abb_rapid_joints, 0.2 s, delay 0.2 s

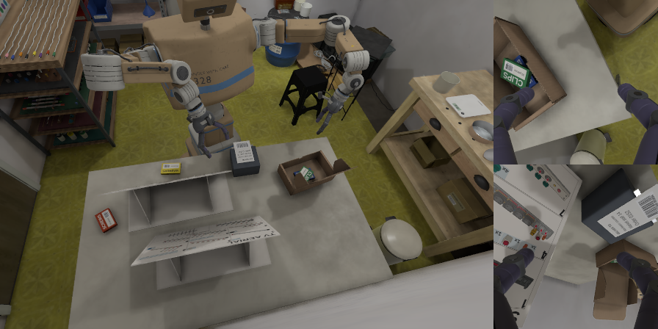R joints 129 25 -107 137 -62 -10 86, 373 -125 202, 48 24 -85, -44 90 0, 93, tips 0 -55 146, 0 54 147. L joints 110 56 -108 84 -73 30 78, 430 349 143, 6 -41 -91, -71 62 -33, 94, tips 0 55 146, 0 -55 147. Torso joints 510. Base. Camera 893 -322 973, -44 29 -85, 47 88 6
T_ROB_R: MoveAbsJ [128.5,25.1,-107.3,136.9,-62.3,-9.6,85.9], vmax, fine, tool0;
T_ROB_R: g_MoveTo 92.6;
T_ROB_R: Set_thumb [0.0,-54.9,145.8];
T_ROB_R: Set_index [0.0,54.2,146.7];
T_ROB_L: MoveAbsJ [109.6,56.1,-108.2,83.8,-72.6,30.1,78.3], vmax, fine, tool0;
T_ROB_L: g_MoveTo 93.6;
T_ROB_L: Set_thumb [0.0,55.3,146.2];
T_ROB_L: Set_index [0.0,-54.9,146.7];
Set_torso [509.8];
Set_base [0.0,0.0,0.0];

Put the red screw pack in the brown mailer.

T_ROB_R: MoveAbsJ [128.6,26.0,-107.3,137.7,-62.3,-9.8,85.9], vmax, fine, tool0;
T_ROB_R: g_MoveTo 92.2;
T_ROB_R: Set_thumb [0.0,-54.8,145.9];
T_ROB_R: Set_index [0.0,54.6,146.9];
T_ROB_L: MoveAbsJ [109.9,56.3,-107.8,85.0,-72.6,29.7,79.3], vmax, fine, tool0;
T_ROB_L: g_MoveTo 93.7;
T_ROB_L: Set_thumb [0.0,55.2,146.2];
T_ROB_L: Set_index [0.0,-55.3,146.9];
Set_base [-5.3,-27.2,-1.8];
